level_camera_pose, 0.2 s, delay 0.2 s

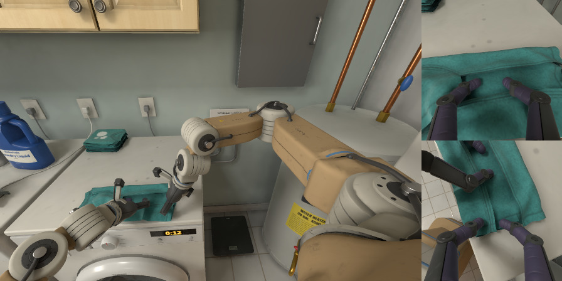R -137 474 366, -40 90 18, 33 -4 94, 25, tips 0 -21 146, 0 20 146. L -256 483 386, 1 63 78, 100 0 -1, 36, tips 0 26 146, 0 -26 146. Base. Head -45 31. Camera 498, 0 53 85, 100 0 0
R466618341460590518533496594025t500500500i500500500 L436621347501563578600500499036t500500500i500500500 B500500500 E500500

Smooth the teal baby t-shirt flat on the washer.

R466618343461590520534494594025
